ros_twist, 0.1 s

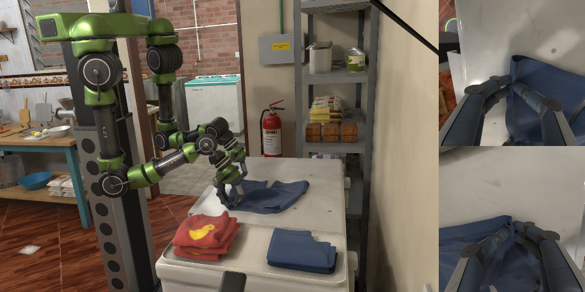R 434 -91 18, 0 9 -100, -99 16 2, 3, tips 0 -11 145, 12 10 147, -12 9 148. L 396 94 18, -3 -8 -100, 100 9 -4, 2, tips 0 10 145, 12 -9 147, -12 -9 147. Base. Camera 792 -1156 598, -32 90 -30, 95 31 -9

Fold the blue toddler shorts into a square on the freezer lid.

right_twist: {linear: {x: 0.000, y: 0.000, z: 0.000}, angular: {x: 0.00, y: 0.00, z: 0.00}}
right_gripper: {position: 0.000}
right_thumb: {thumb_x: 0.000, thumb_y: 0.009, thumb_z: 0.000}
right_index: {index_x: 0.000, index_y: 0.000, index_z: 0.000}
right_middle: {middle_x: 0.000, middle_y: 0.000, middle_z: 0.000}
left_twist: {linear: {x: 0.000, y: 0.000, z: 0.000}, angular: {x: 0.00, y: 0.00, z: 0.00}}
left_gripper: {position: 0.000}
left_thumb: {thumb_x: 0.000, thumb_y: -0.015, thumb_z: -0.008}
left_index: {index_x: 0.000, index_y: 0.019, index_z: -0.011}
left_middle: {middle_x: 0.000, middle_y: 0.012, middle_z: -0.009}
cmd_vel: {linear: {x: 0.000, y: 0.000}, angular: {z: 0.00}}
